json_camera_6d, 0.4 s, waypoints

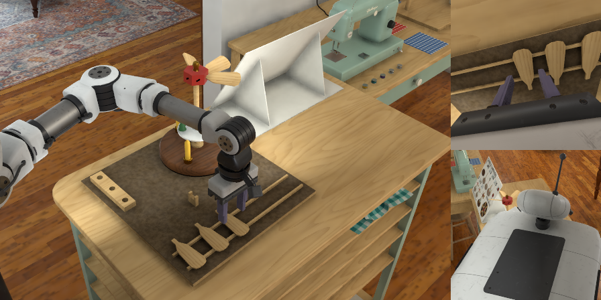R 15 142 1217, -2 77 64, -72 43 -55, 49. Base. Camera 947, 2 -77 -64
{"arm": {"position": [0.015, 0.142, 1.217], "rotation": [0.695, 0.470, -0.543, -0.718, 0.429, -0.548], "gripper": 0.049}, "base": [0.000, 0.000, 0.000]}

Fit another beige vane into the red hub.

{"arm": {"position": [0.015, 0.166, 1.236], "rotation": [0.696, 0.469, -0.544, -0.718, 0.430, -0.548], "gripper": 0.049}, "base": [0.000, 0.000, 0.000]}
